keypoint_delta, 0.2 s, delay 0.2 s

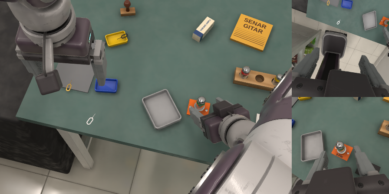R 151 755 322, -26 71 66, 93 1 36, 62. L -125 491 274, 0 100 0, 100 0 -8, 94. Camera 821, 0 91 42, 100 0 0

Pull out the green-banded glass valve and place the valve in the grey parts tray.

R496511511519502506483501492 L500500500500500500500500500
